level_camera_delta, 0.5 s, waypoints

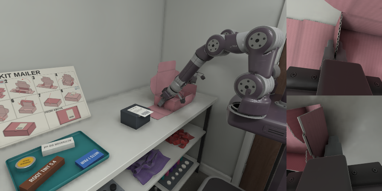R 358 371 1174, -25 95 -16, 62 29 73, 0. L 130 397 958, -42 82 39, 66 -1 75, 7. Base. Camera 423, 1 34 94, 100 -4 0

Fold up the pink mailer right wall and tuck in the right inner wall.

R474473473483497515563 L501503500499500500493 B500500500
